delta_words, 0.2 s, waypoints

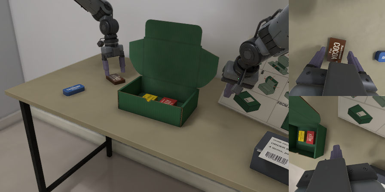R 284 383 793, -9 85 51, 96 21 -17, 0. L -130 473 1186, 12 98 -18, -83 0 -56, 74. Base. Camera 522, 1 45 89, 100 -2 0

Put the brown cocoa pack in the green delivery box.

R right 0 open 1 L right 1 down 21 near 2 tipaway 0 close 2 B500500500
